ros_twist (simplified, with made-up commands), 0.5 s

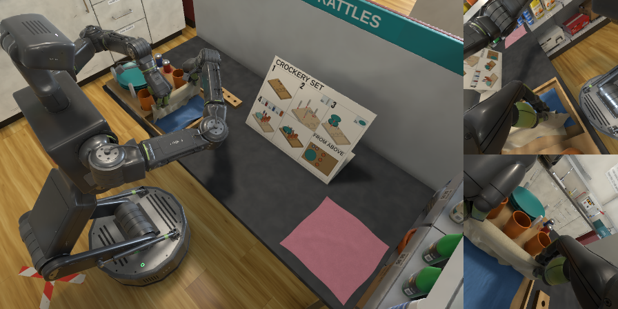R 516 86 905, 11 11 -99, -11 99 10, 0, tips 14 35 125, 25 50 126, 6 49 126, -10 43 56, -22 41 51. L 333 60 905, -8 8 -99, -12 99 9, 0, tips 14 -38 126, 25 -48 125, 7 -51 126, -10 -43 56, -22 -42 51. Base. Camera 18 -760 1753, 37 44 -82, 76 -65 0

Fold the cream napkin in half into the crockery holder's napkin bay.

right_twist: {linear: {x: -0.002, y: -0.016, z: 0.001}, angular: {x: 0.03, y: -0.01, z: 0.07}}
right_gripper: {position: 0.000}
right_thumb: {thumb_x: 0.000, thumb_y: 0.000, thumb_z: 0.000}
right_index: {index_x: 0.000, index_y: 0.000, index_z: 0.000}
right_middle: {middle_x: 0.000, middle_y: 0.000, middle_z: 0.000}
right_ring: {ring_x: 0.000, ring_y: 0.000, ring_z: 0.000}
right_little: {little_x: 0.000, little_y: 0.000, little_z: 0.000}
left_twist: {linear: {x: 0.001, y: -0.030, z: 0.016}, angular: {x: -0.03, y: 0.00, z: 0.08}}
left_gripper: {position: 0.000}
left_thumb: {thumb_x: 0.000, thumb_y: 0.000, thumb_z: 0.000}
left_index: {index_x: 0.000, index_y: 0.000, index_z: 0.000}
left_middle: {middle_x: 0.000, middle_y: 0.000, middle_z: 0.000}
left_ring: {ring_x: 0.000, ring_y: 0.000, ring_z: 0.000}
left_little: {little_x: 0.000, little_y: 0.000, little_z: 0.000}
cmd_vel: {linear: {x: 0.000, y: 0.000}, angular: {z: 0.000}}
